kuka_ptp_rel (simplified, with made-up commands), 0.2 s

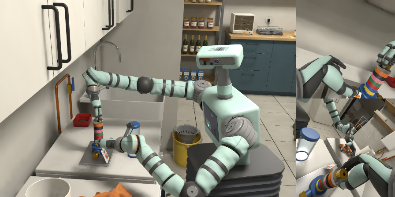R joints 98 37 -48 40 147 -116 -28, 635 -121 198, -1 1 -100, -8 100 1, 26, tips 13 18 105, 20 56 106, 5 57 105. L joints 54 36 -29 102 58 -53 102, 614 22 148, 14 -90 -40, -99 -15 0, 41, tips 13 -3 104, 12 -76 105, 5 -37 62. Torso joints 195. Base. Camera 641 1286 832, -16 -92 -36, -99 16 2

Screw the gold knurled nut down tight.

R: PTP_REL {A1 -3.89, A2 7.19, A3 -1.38, A4 16.20, A5 -10.12, A6 15.91, A7 13.20}
R: GRIP(21.3)
R: SET_index({index_x 0.0, index_y -3.0, index_z 0.1})
R: SET_middle({middle_x 0.0, middle_y -2.7, middle_z 0.0})
L: GRIP(40.2)
